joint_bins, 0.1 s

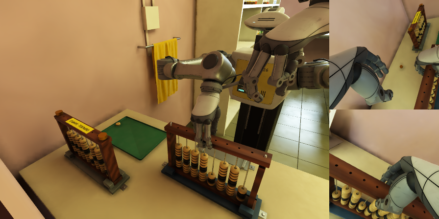R joints 90 32 -65 101 60 -83 82, 679 83 224, 0 15 -99, 99 14 2, 34, tips 14 24 134, 25 74 135, 6 75 135, -11 47 60. L joints 97 58 -47 85 91 -91 21, 702 210 433, 0 0 -100, -87 50 0, 40, tips 14 -23 134, 26 -79 135, 6 -79 135, -10 -44 71. Torso joints 594. Base. Camera 1056 291 577, -59 -64 -49, -71 70 -6

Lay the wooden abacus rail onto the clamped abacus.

128 128 128 128 128 128 129 47 128 128 127 128 128 128 128 128 128 128 128 128 129 128 128 127 128 128 128 99 128 128 128 128 128 128 128 128 128 128 128 128 127 128 128 128
